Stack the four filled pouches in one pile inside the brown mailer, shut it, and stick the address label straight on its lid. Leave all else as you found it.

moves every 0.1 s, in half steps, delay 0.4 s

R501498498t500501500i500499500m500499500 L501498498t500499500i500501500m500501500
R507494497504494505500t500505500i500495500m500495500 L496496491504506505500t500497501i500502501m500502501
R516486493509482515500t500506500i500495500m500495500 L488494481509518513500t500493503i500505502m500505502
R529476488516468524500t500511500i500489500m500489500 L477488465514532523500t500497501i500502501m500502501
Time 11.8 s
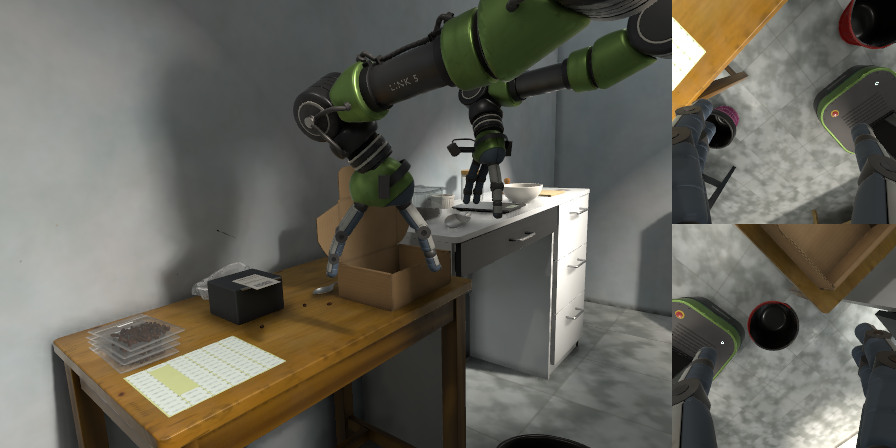C510 R575535489493600506494493600126t500425646i512574647m488574647e634459440 L512542410498600503600502499126t500575645i512426647m488426647e558461353

R539466482522456533500t500511500i500489500m500489500 L470484450518544532500t500492503i500507502m500507502
R548460480527446536500t500511500i500489500m500489500 L463482442519554538500t500501499i500499499m500499499
R550456480529440537500t500511499i500490499m500490499 L459480437516560538500t500491502i500507502m500507502
R550456480531436534500t500510500i500490500m500490500 L457480437512566538500t500503497i500499498m500499498
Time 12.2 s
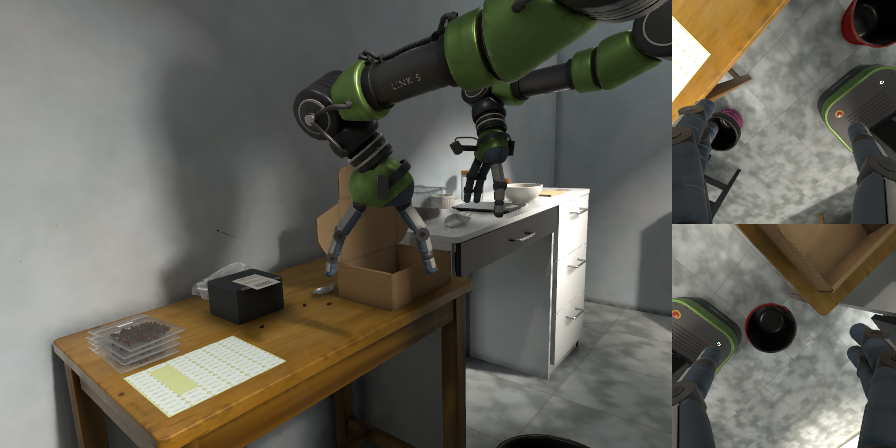C510 R576534489488599508490490599121t500431646i512568647m488568647e636460439 L511542408495600506600506494125t500571647i512429648m488429648e559462352

R549456481530436531500t500511500i500489500m500489500 L454480438507568538500t500502499i500500499m500500499
R549458481531434529500t500512500i500488500m500488500 L454482438504570535500t500493501i500506501m500506501
R551456482532432525500t500511500i500489500m500489500 L454482438498570534500t500500499i500500499m500500499
R549456481531430522500t500511500i500488500m500488500 L456480439493570531500t500493501i500505501m500505501
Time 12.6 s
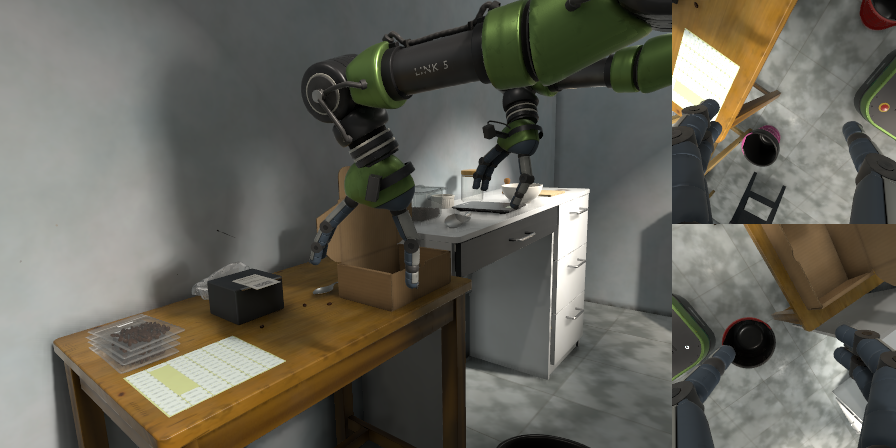C510 R582527487466593515465472590092t500445646i512554647m488554647e647467428 L505539400479596520591527468115t500565648i512433649m488433649e567466343

R549454481533430518500t500512500i500488500m500488500 L456480439487572528500t500484502i500513502m500513502
R549454481531430515500t500501500i500499500m500499500 L456480439482572524500t500499500i500501500m500501500
R549454481531428510500t500511498i500492499m500492499 L454480441479572522500t500509497i500494498m500494498
R548454483531430507500t500504500i500495500m500495500 L453480443474570519500
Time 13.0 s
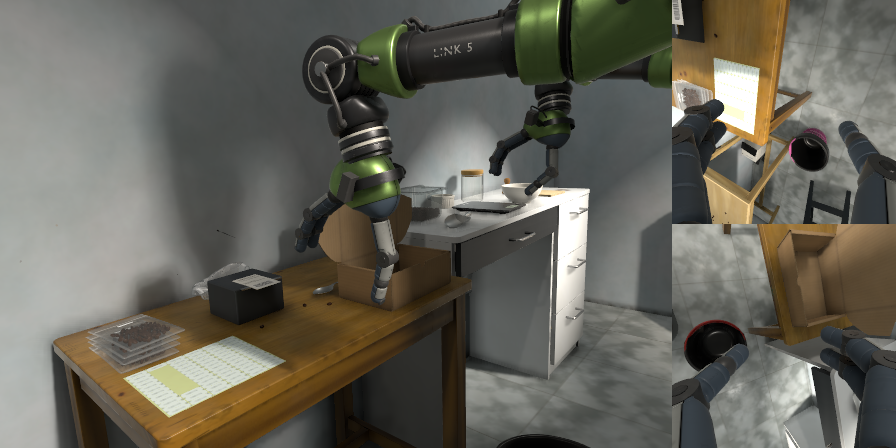C510 R590520484446583514442451566065t500458646i512541647m488541647e657470417 L497536390471590532566543438112t500564647i512435648m488435648e573468337

R547454485529430502500t500510498i500492499m500492499 L453480443469568516500
R543460484526438500500t500520494i500483496m500483496 L453480443464568513500
R535466489522450499500t500499500i500499500m500499500 L452480444460566511500
R525478490514466500500t500493502i500504501m500504501 L456480446458562507500
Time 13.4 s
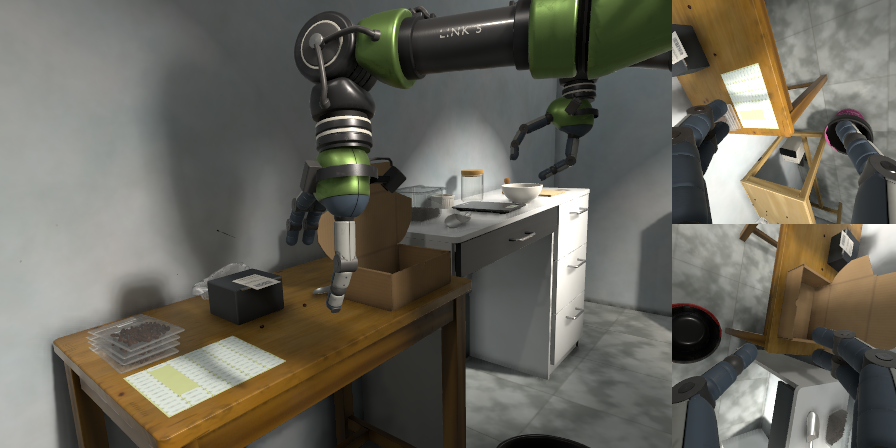C510 R597513481436576505428437530047t500468645i512532646m488532646e662470410 L489533381472589535530543415110t500563647i512437648m488437648e575469334

R513486494508480498500 L457480447456558503500
R507494497 L462482455460550501500
L468484464465540499500
R501498498500500500500 L480490476474526500500
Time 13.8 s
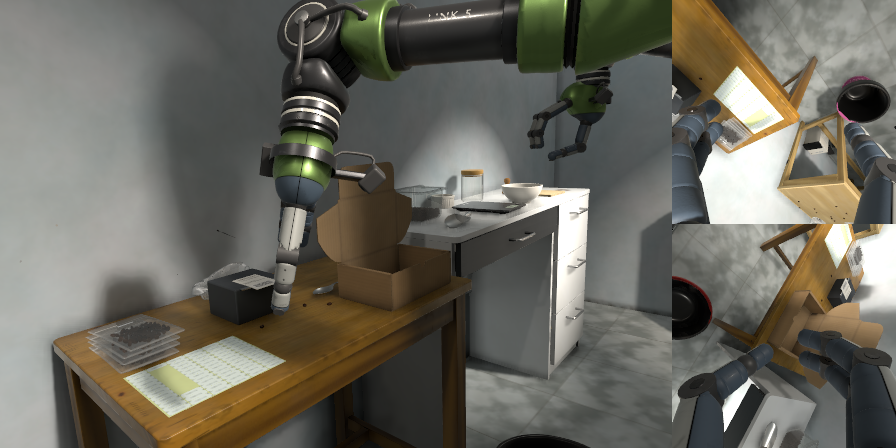C510 R603507479435576494424435497028t500478643i512523645m488523645e664470407 L481530372478594527493526404118t500568645i512433647m488433647e573469334

L490494486486514500500
hold
L502498497
hold
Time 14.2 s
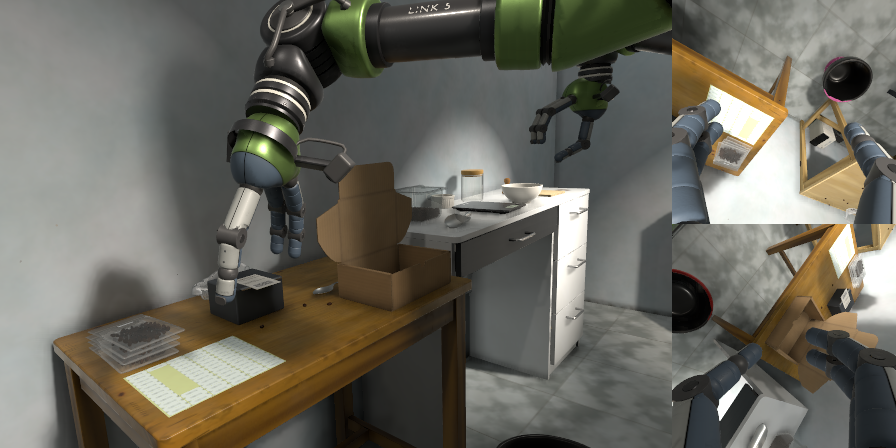C510 R604506479436577492424436490041t500470645i512529646m488529646e665470406 L475528364483598510465504406118t500568645i512433647m488433647e568467336

hold
hold
hold
R503498499
L504498498
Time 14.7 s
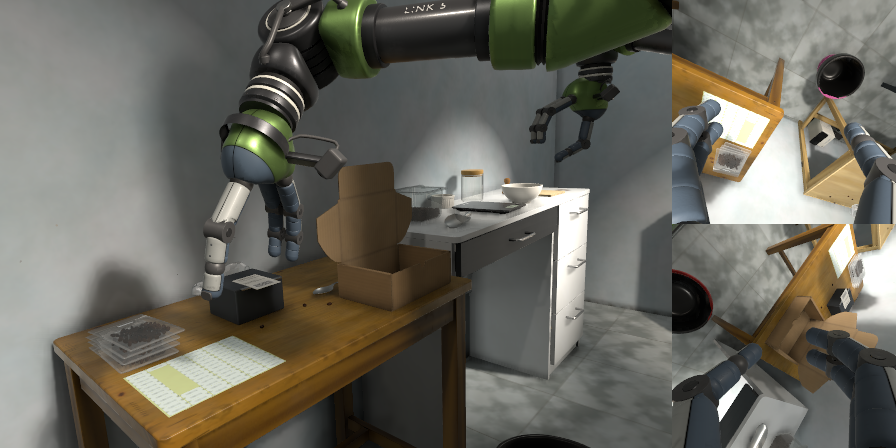C510 R605506478436577492424436491042t500470645i512529646m488529646e665470406 L475527363483598508463501407118t500568645i512433647m488433647e568467336

hold
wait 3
B502502498
B509508491
B518517482
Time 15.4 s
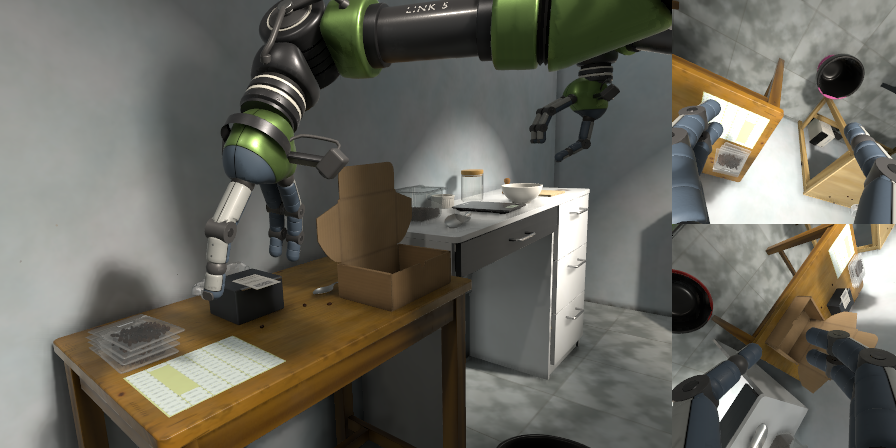C510 R605506479436577492424436491042t500470645i512529646m488529646e665470406 L475527363483598508463501407118t500568645i512433647m488433647e568467336

B527525474
B534532467
B541537460
B546541455
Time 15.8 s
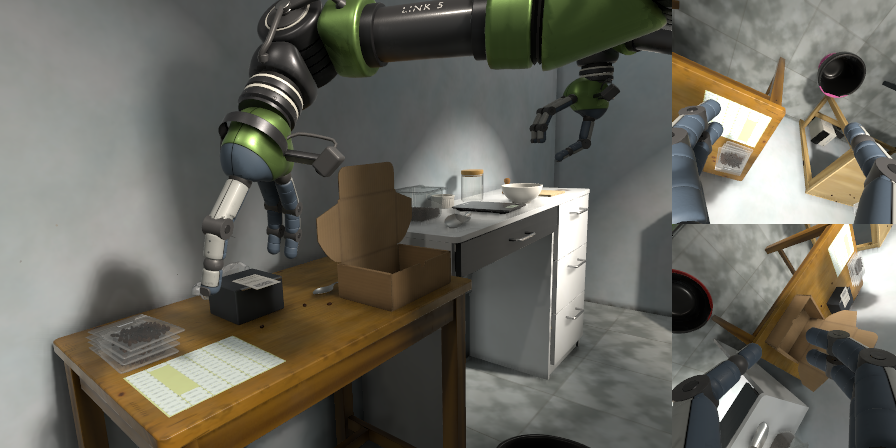C510 R605505479436576494424435493042t500470645i512529646m488529646e661470406 L472526367483598509460501408118t500568645i512433647m488433647e563467338

B549543453
B550544452
B550543452
B547541454
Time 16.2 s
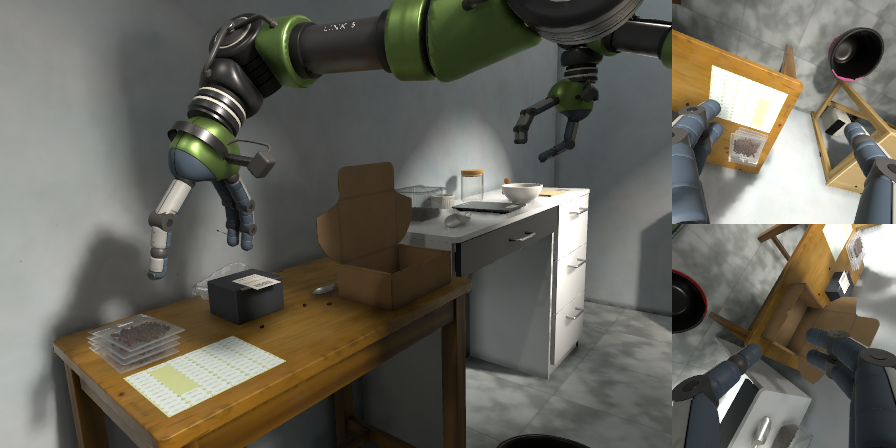C510 R596505483436577500423436500042t500470645i512529646m488529646e650470404 L454527384484598510452501412118t500568645i512433647m488433647e546467344

B543537458
B537533464
B530527471
B521520479
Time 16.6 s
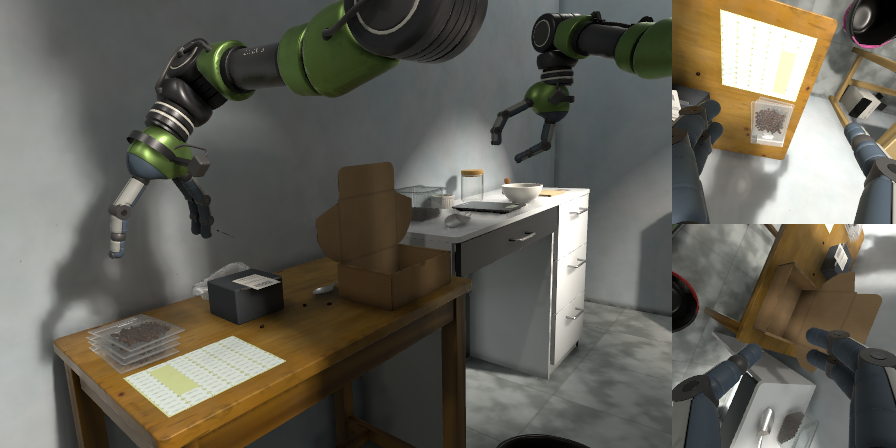C510 R587506490436577509424436511042t500470645i512529646m488529646e629470404 L432527412486598512440501420118t500568645i512433647m488433647e518467359

B512511487
hold
hold
hold
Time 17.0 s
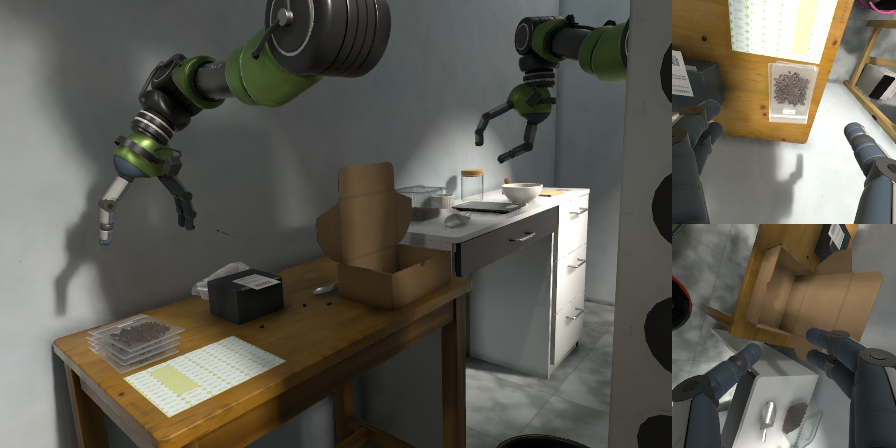C510 R581506495438577515425436518042t500470645i512529646m488529646e613470406 L419528433488598513432501426118t500568645i512433647m488433647e499468373

hold
L496502502
hold
hold
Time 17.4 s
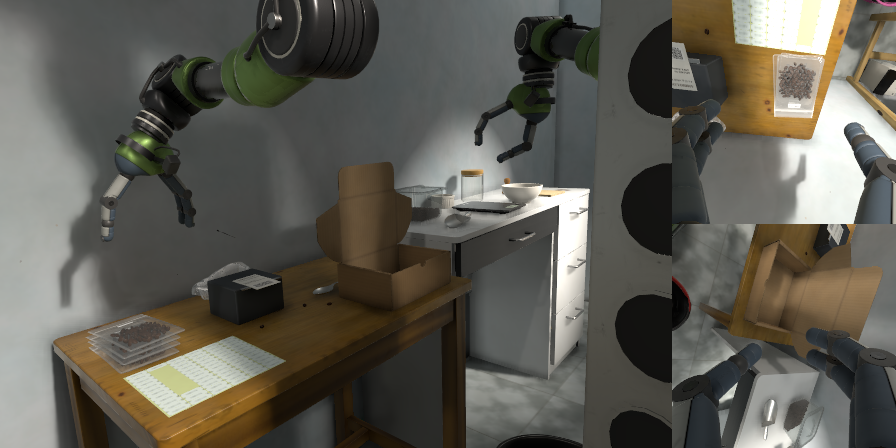C510 R581505495438577516426436519042t500470645i512529646m488529646e610470406 L419527436487598514431501427118t500568645i512433647m488433647e495468376

hold
hold
hold
hold
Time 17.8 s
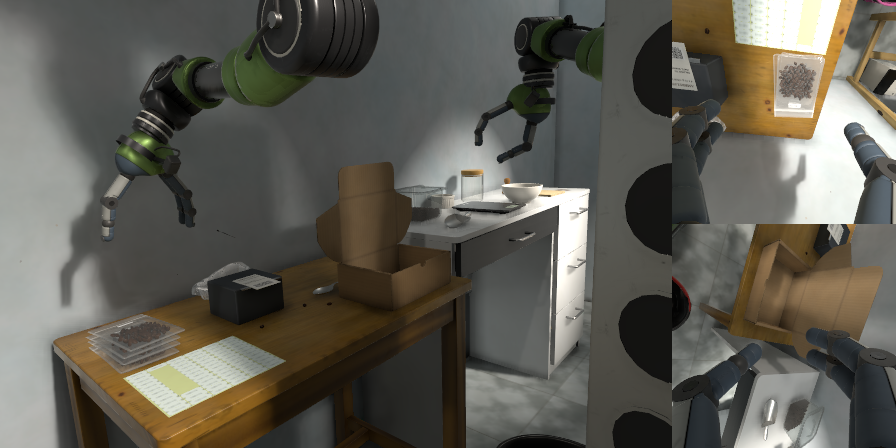C510 R581506496438577516426436519042t500470645i512529646m488529646e610470406 L418527436487598514431501427118t500568645i512433647m488433647e495467377

hold
hold
R501502498 L501502498
R501512498e500512500 L501512498e500512500
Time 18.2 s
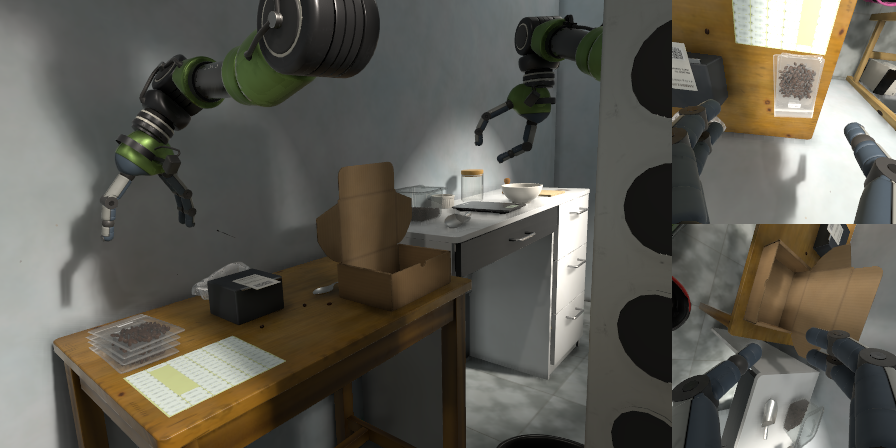C510 R581506496438577516426436519042t500470645i512529646m488529646e610470406 L418527436487598514431501427118t500568645i512433647m488433647e495468377

R502528497e500530500 L502528497e499530502
R502548497e500546500 L502548497e499546502
R501564498e500554500 L501562498e499554502
R500566500e500556500 L501566498e499556502
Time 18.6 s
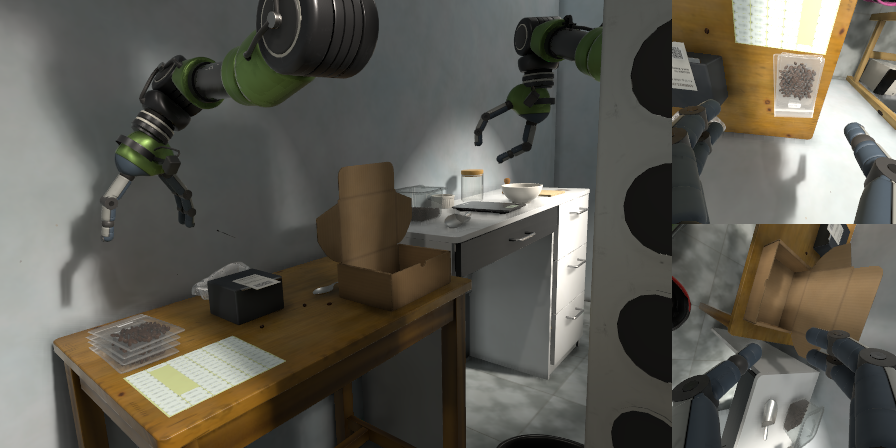C510 R581506496438577516426436519042t500470645i512529646m488529646e610470406 L418527436487598514431501427118t500568645i512433647m488433647e495467377

R500562500e500556500 L500562500e499556502
R501556498e500556500 L501556498e499556502
R502552497e499556502 L501552498e499556502
R502550497e499556502 L501550498e499556502
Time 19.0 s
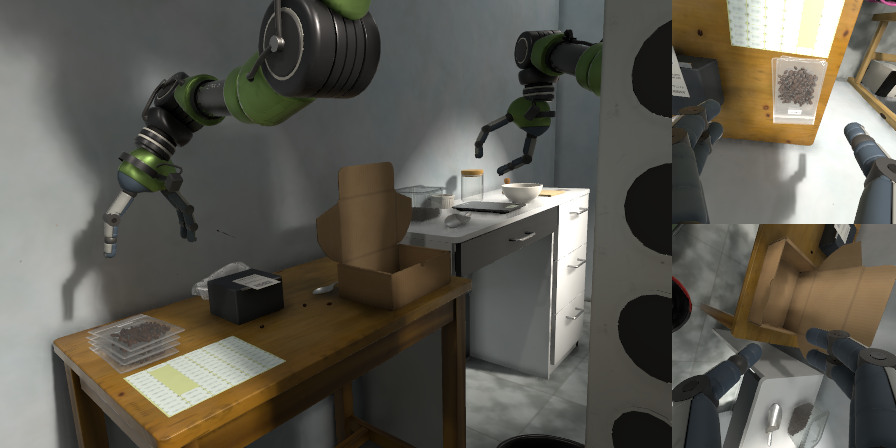C510 R581514496438577516426436519042t500470645i512529646m488529646e610476406 L418535436487598514431501427118t500568645i512433647m488433647e495473377

R501542498e500556504 L501542498e499556502
R501528498e500542504 Le499542502
hold
L501502498
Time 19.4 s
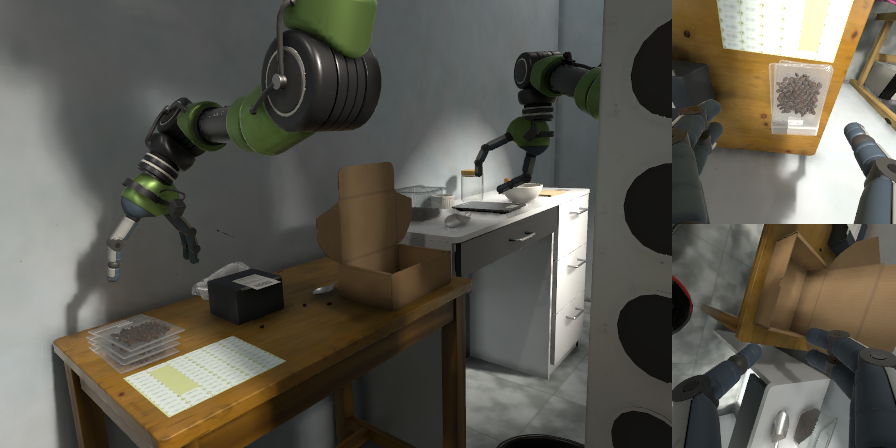C510 R581523496438577516426436519042t500470645i512529646m488529646e610485406 L418545436487598514431501427118t500568645i512433647m488433647e495482377

R501500498
hold
hold
L487520494t500503500i500497500m500497500
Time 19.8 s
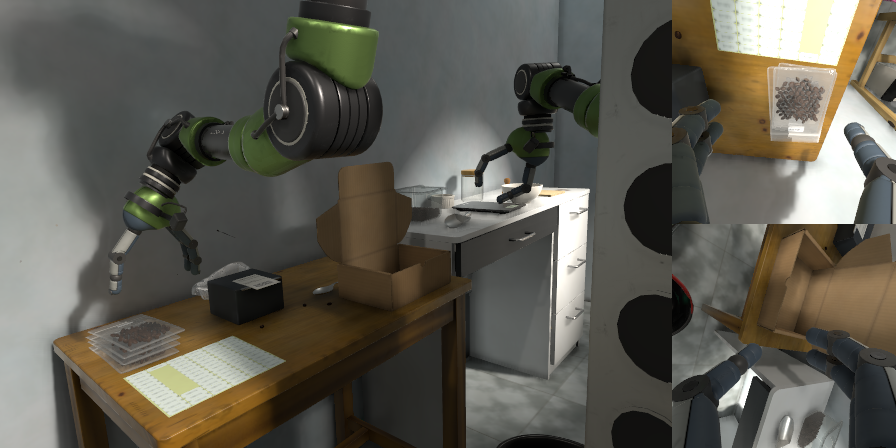C510 R581528496438577516426436519042t500470645i512529646m488529646e610492406 L418549436487598514431501427118t500568645i512433647m488433647e495489377

L471542489
L457568485502498501500
L450582485
L457588490
L468588499
L481588504
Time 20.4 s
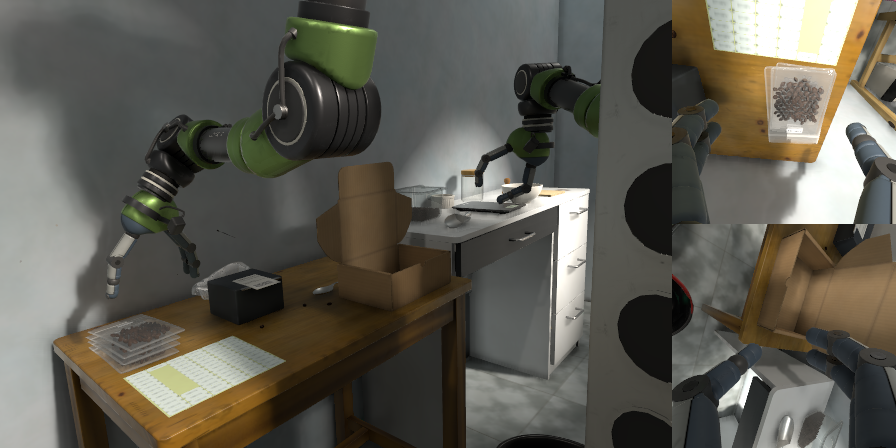C510 R581528496438577516426436519042t500470645i512529646m488529646e610493406 L417552436487598514431501427123t500570645i512431647m488431647e494489377

L487586509
L492578509
L493564507
L497542505
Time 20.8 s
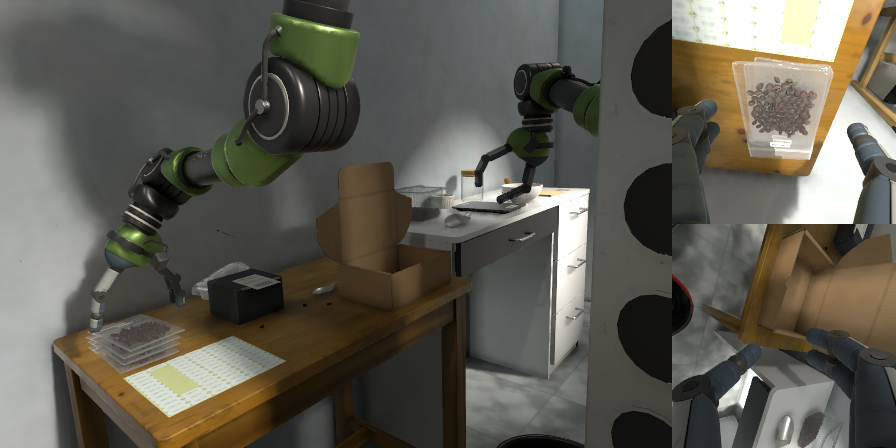C510 R581528496438577516426436519042t500470645i512529646m488529646e610493406 L409565434487598514432502427124t500571645i512430647m488430647e488487381

hold
hold
L500500500t500496500i500504500m500504500
Lt500488500i500512500m500512500
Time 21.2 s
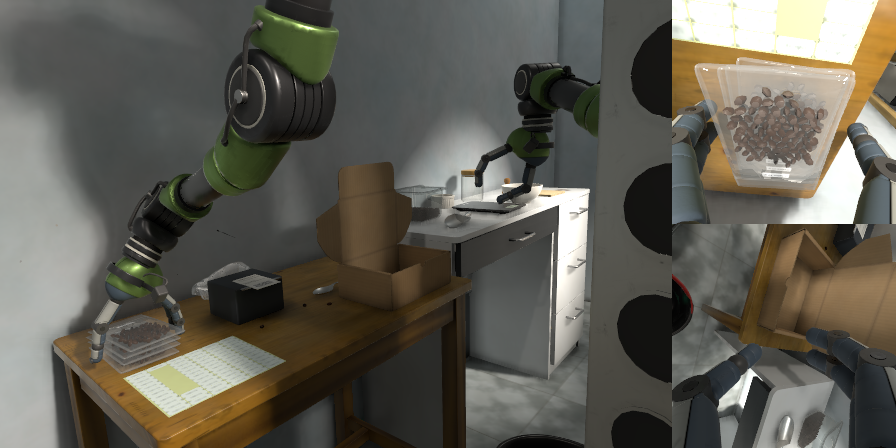C510 R581528496438577516426436519042t500470645i512529646m488529646e610493406 L407578436487598514432502427124t500571645i512430647m488430647e482484387

Lt500488500
Lt500489500i500511500m500511500
Lt500489500i500511500m500511500
Lt500488500i500512500m500511500
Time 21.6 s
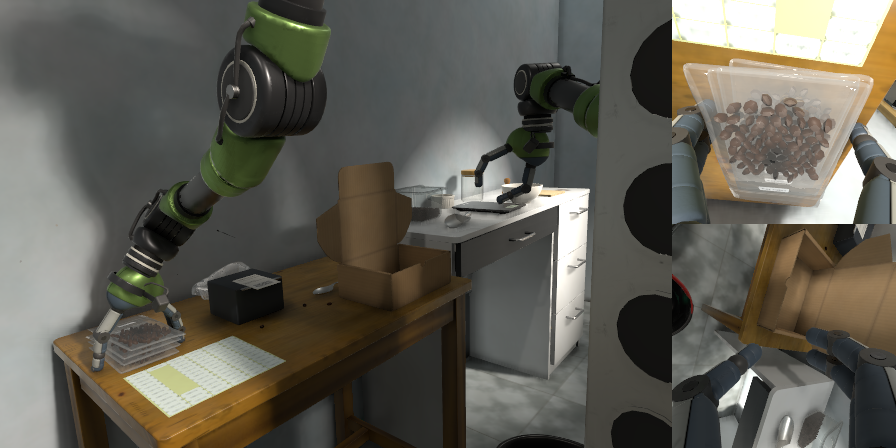C510 R581528496438577516426436519042t500470645i512529646m488529646e610493406 L407581436487598514432502427119t500569646i512433647m488433647e480482389

Lt500488500i500512500m500511500
Lt500488500i500512500m500511500
Lt500488500i500513500m500512500
Lt500488500i500513500m500512500
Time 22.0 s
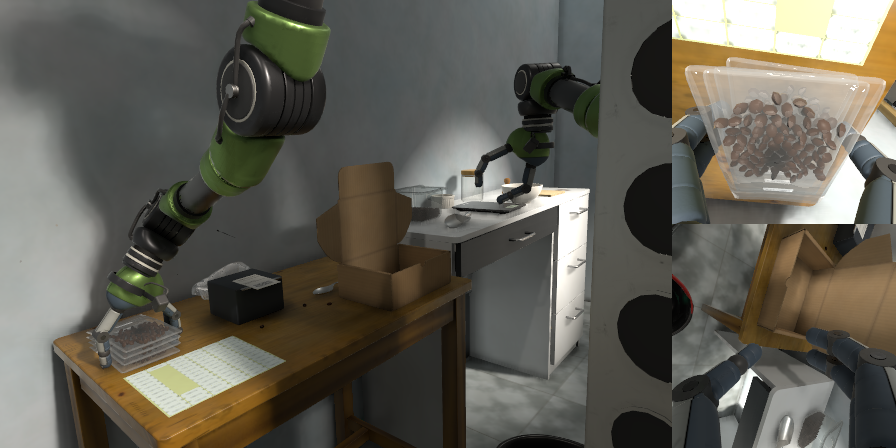C510 R581528496438577516426436519042t500470645i512529646m488529646e610493406 L407581436487598514432502427095t500556646i512443647m488445647e480482389

Lt500488500i500512500m500512500
Lt500488500i500512500m500512500
Lt500488500i500512501m500512500
Lt500489500i500512501m500512500
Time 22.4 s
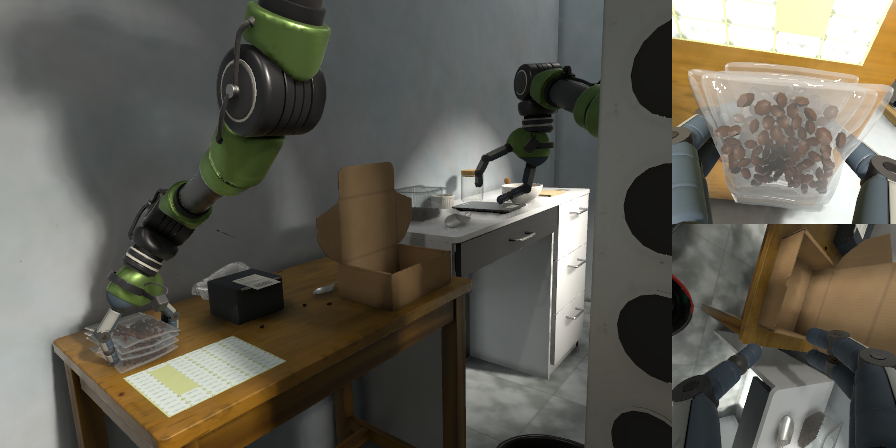C510 R581528496438577516426436519042t500470645i512529646m488529646e610493406 L407581436487598514432502427072t500544646i512454646m488456647e480482389

Lt500500499i500512500m500506500
Li500512499m500507499
Lt500495499i500502499m500504499
Lt500489499i500503499m500505499
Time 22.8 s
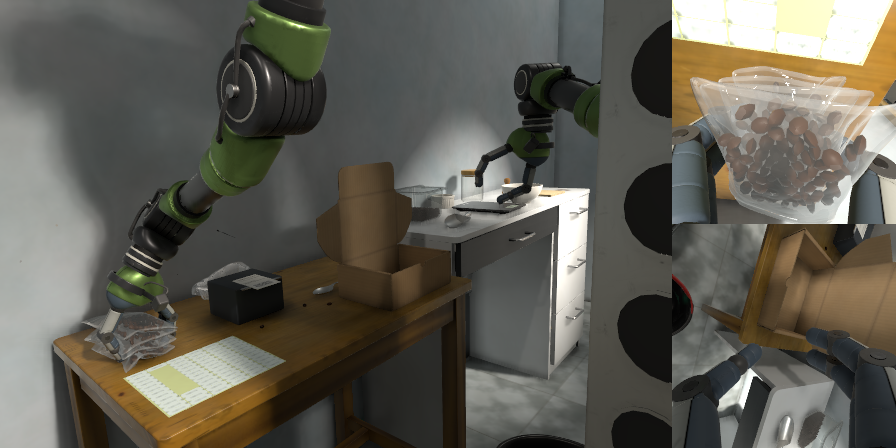C510 R581528496438577516426436519042t500470645i512529646m488529646e610493406 L407581436487598514432502427049t500532646i512464647m488468647e480482389

Lt500486498i500505499m500506498
hold
Lt500492498i500507499m500507498
Lm500507499
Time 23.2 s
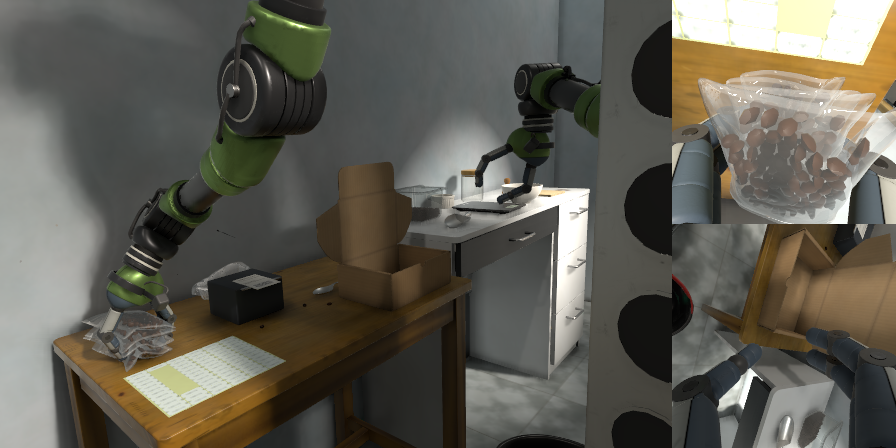C510 R581528496438577516426436519042t500470645i512529646m488529646e610493406 L407581436487598515432502427042t500531645i512470647m488474647e480482389

Lt500495499i500506499
Lt500495499i500506499
L502498497t500495499m500506499
L500482496t500495499i500506499m500506499
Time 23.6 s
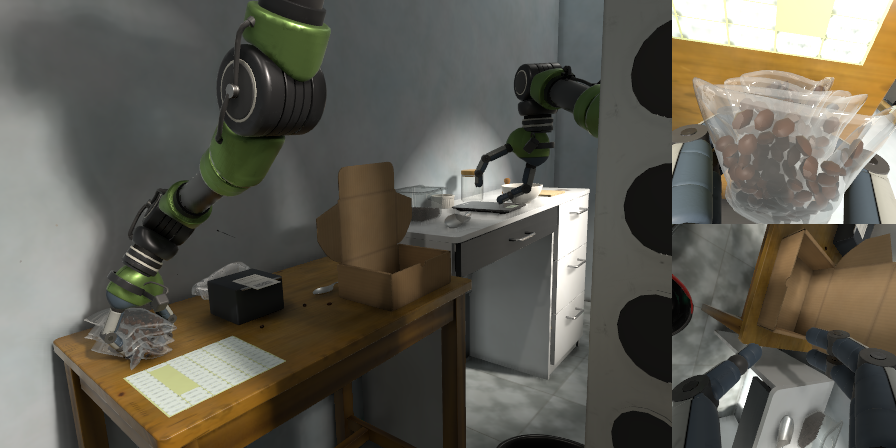C510 R581528496438577516426436519042t500470645i512529646m488529646e610493406 L407581436487598514432502427029t500520644i512471646m488476646e480482389

L500462493
L499440494t500497500i500503500m500504499
L501428491t500500501i500500501m500502500
L500412493
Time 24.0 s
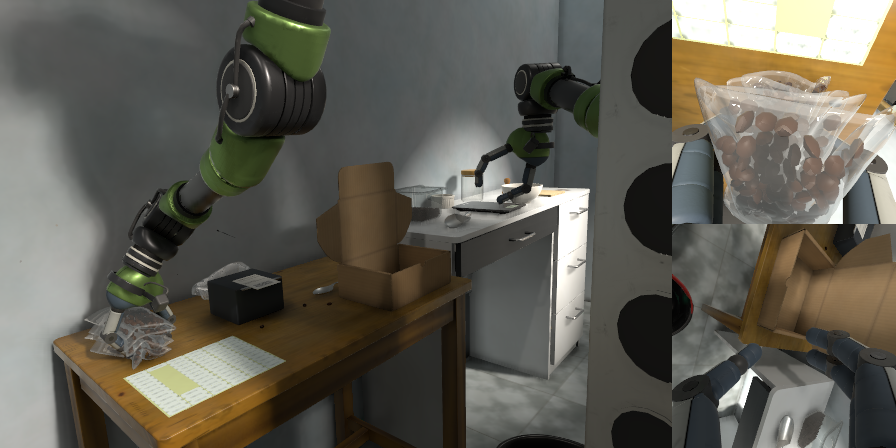C510 R581528496438577516426436519042t500470645i512529646m488529646e610493406 L407581436487598514432502427026t500519644i512473646m488478646e480482389

L501400491t500499500i500501500m500502500
L500392493
L500396493t500499500i500501500
L500410493m500502500
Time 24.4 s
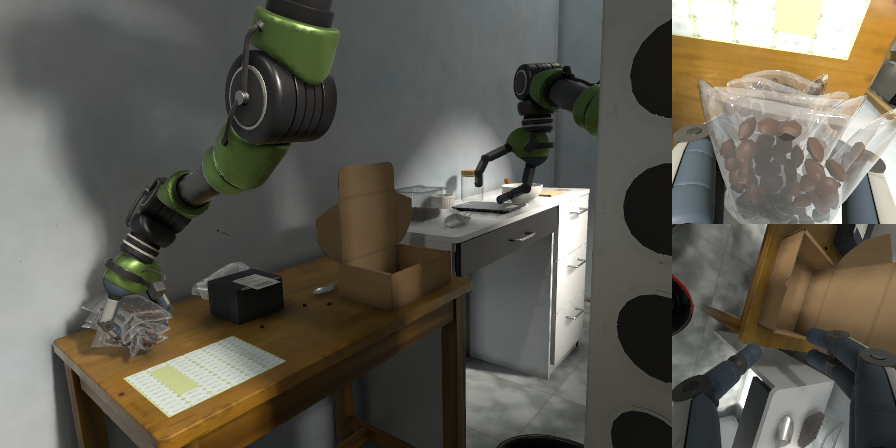C510 R581528496438577516426436519042t500470645i512529646m488529646e610493406 L407574435487598514432502427025t500519645i512475646m488479646e484485385

L499430494
L500456496t500499500
hold
Lt500499500
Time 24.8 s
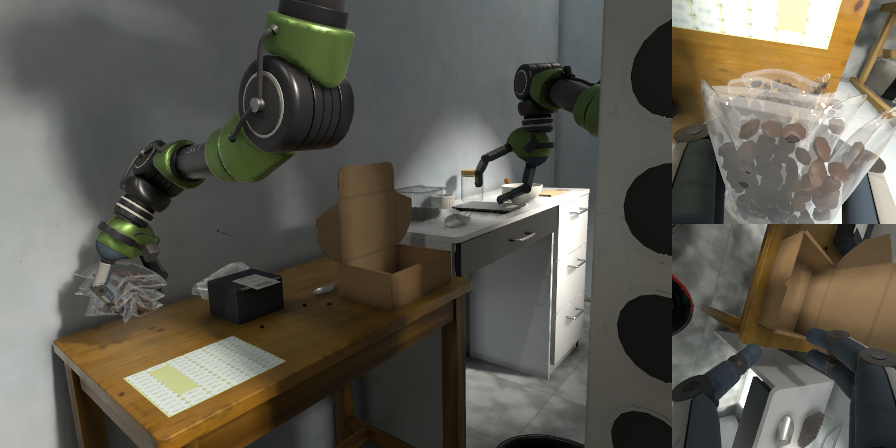C510 R581528496438577516426436519042t500470645i512529646m488529646e610493406 L407556434487598514432501427026t500520645i512474647m488479647e488488380

hold
hold
hold
hold
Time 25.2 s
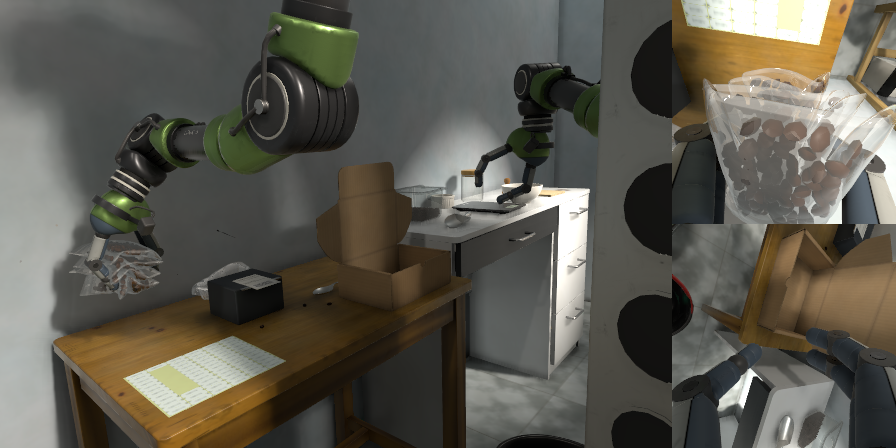C510 R581528496438577516426436519042t500470645i512529646m488529646e610493406 L406549434487598514432501427027t500520645i512474647m488479647e489488380

hold
hold
hold
hold
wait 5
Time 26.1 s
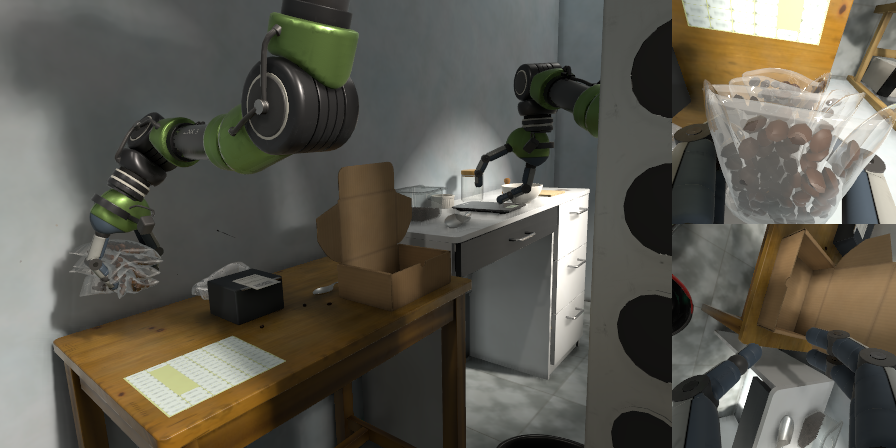C510 R581528496438577516426436519042t500470645i512529646m488529646e610493406 L406549434487598514432501427027t500521646i512474647m488479647e489488380

hold
hold
hold
hold
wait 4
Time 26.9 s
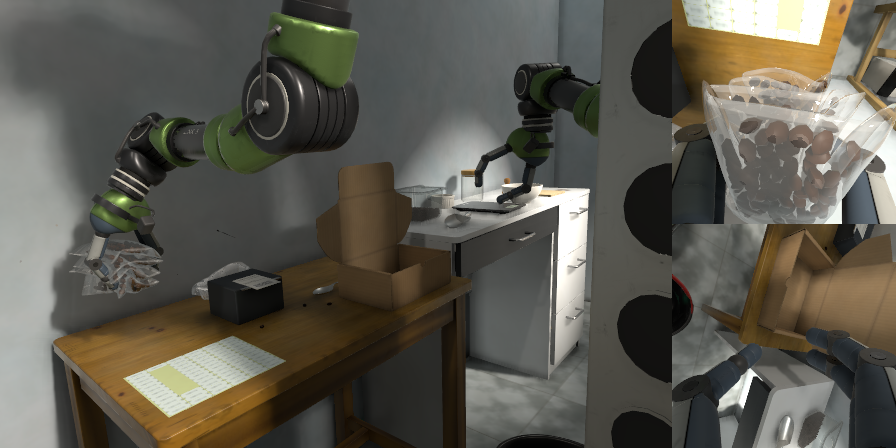C510 R581528496438577516426436519042t500470645i512529646m488529646e610493406 L406549434487598514432501427027t500521646i512474647m488479647e489488380

hold
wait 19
L506494499
L525482494500506500500
L548466488500512500500
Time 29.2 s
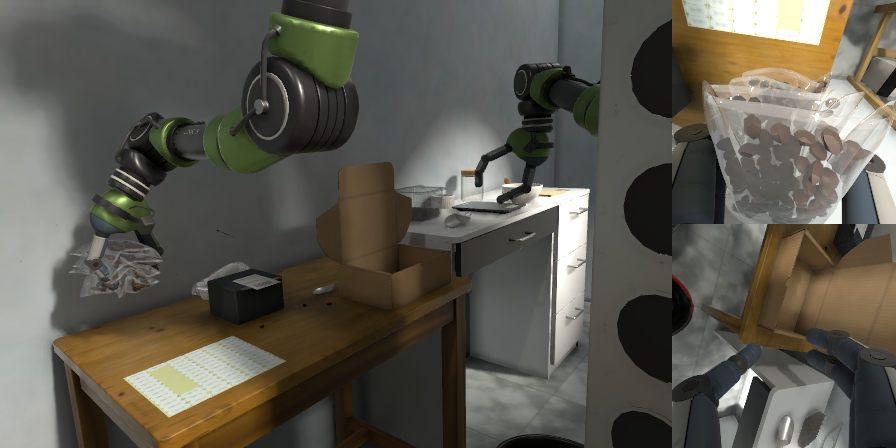C510 R581528496438577516426436519042t500470645i512529646m488529646e610493406 L406549434487598514432501427027t500521646i512474647m488479647e489488380

L578448481500520500500
L600434475500526500500
L616426473500530500500
L621424472500532500500
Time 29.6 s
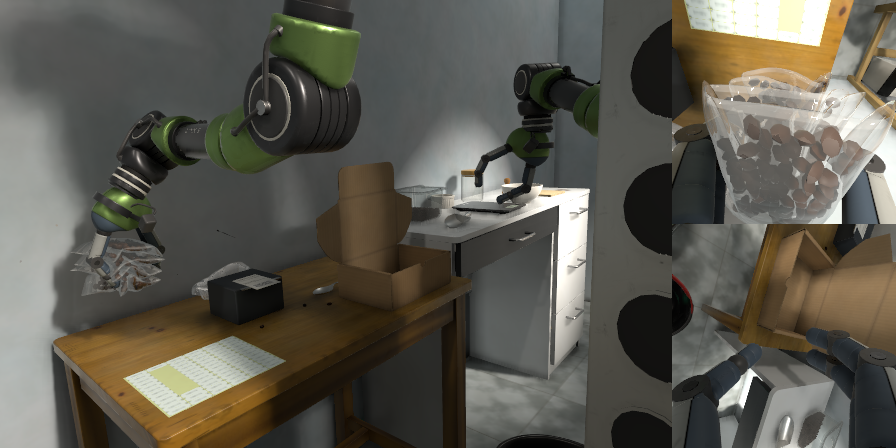C510 R581528496438577516426436519042t500470645i512529646m488529646e610493406 L408548433487598514431501428027t500521646i512474647m488479647e489488379

L624424476500534500500
L624424479500536500500
L627426483500538500500
L631430487498538499500
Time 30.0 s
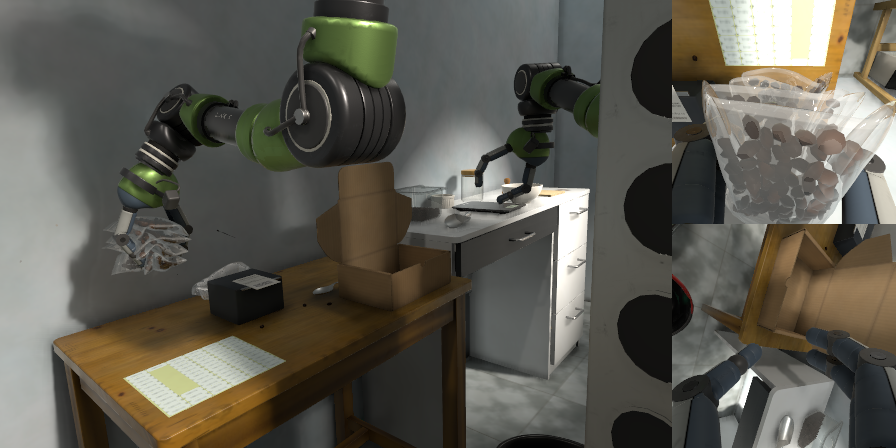C510 R581528496438577516426436519042t500470645i512529646m488529646e610493406 L423538430489598516422501438027t500521646i512474647m488479647e500491370

L634436494499540497500
L635440502499542497500
L635448511501544498500
L634456523501544498500
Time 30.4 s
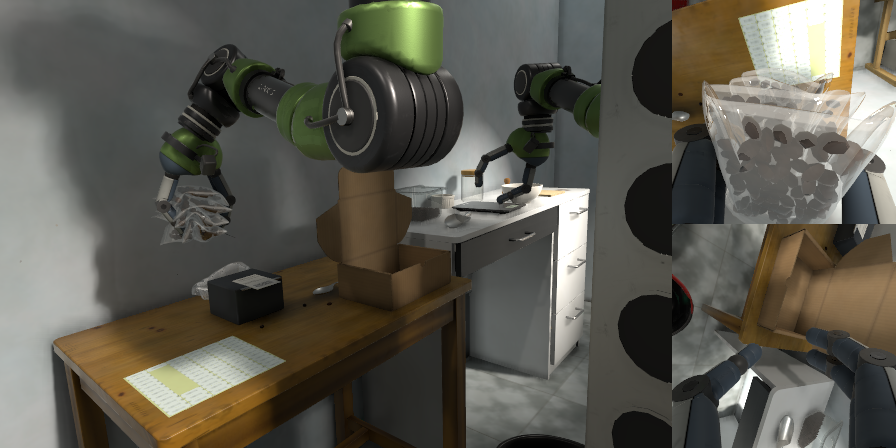C510 R581528496438577516426436519042t500470645i512529646m488529646e610493406 L443526427491598518411500455027t500521646i512474647m488480647e511493358

L636468536501546498500
L635480549501548498500
L629494565501548498500
L622506576501548498500
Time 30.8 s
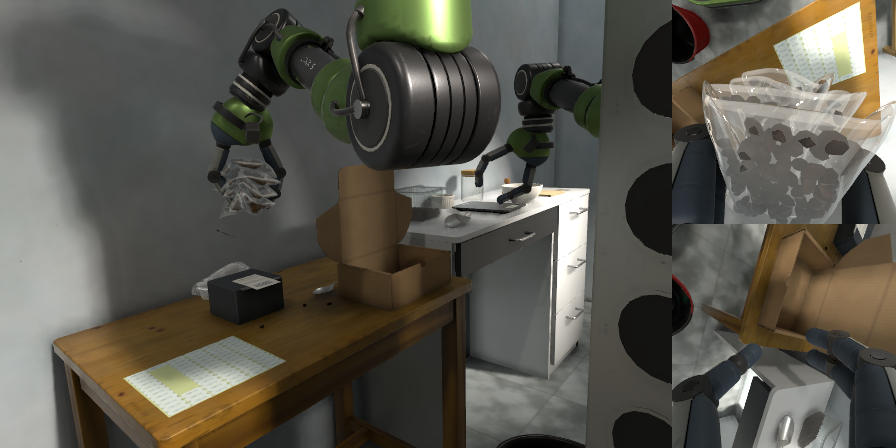C510 R581528496438577516426436519042t500470645i512529646m488529646e610493406 L465517428496598519403500476027t500520646i512474647m488480647e516492348

L611520591501548498500
L603534600499546497500
L592544609501544498500
L585550612501542498500
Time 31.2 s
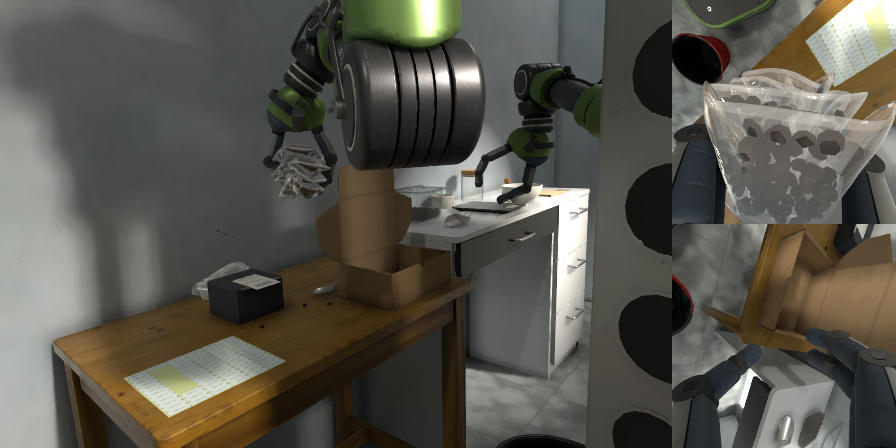C510 R581528496438577516426436519042t500470645i512529646m488529646e610493406 L486514436501598519400500502027t500520646i512474647m488480647e513491345

L577556614501540498500
L572560616501538498500
L564564616501536498500
L561566618503534499500
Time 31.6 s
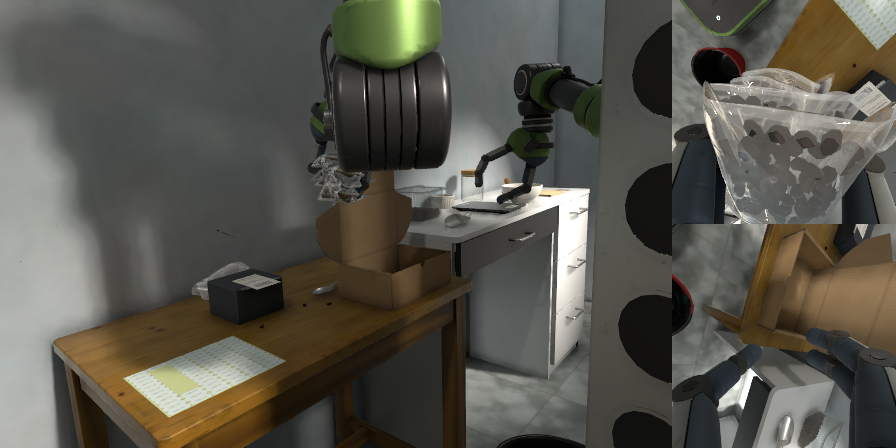C510 R581528496438577516426436519042t500470645i512529646m488529646e610493406 L502519452506598518404501526027t500520646i512474647m488480647e510492354

L556568618503534499500
L553570618503532499500
L548570615501532498500
L545566609501530498500
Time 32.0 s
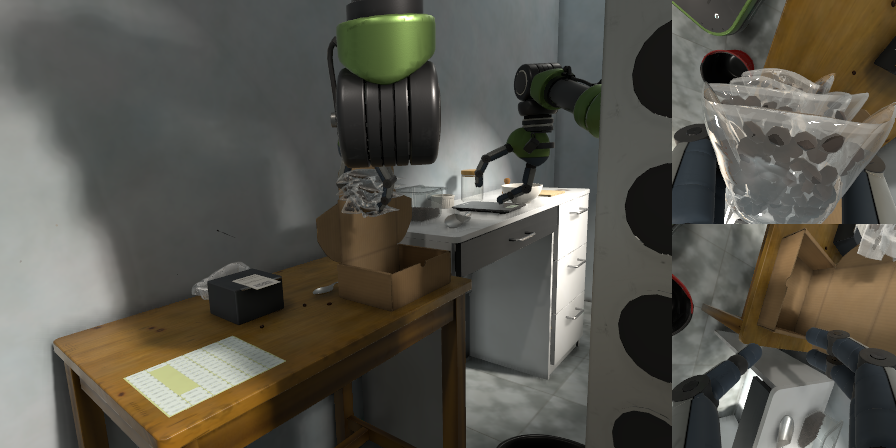C510 R581528496438577516426436519042t500470645i512529646m488529646e610493406 L513529470509598516411501546027t500520646i512474647m488480647e512492367

L537554592503524499500
L528542572503518499500
L517526544
hold
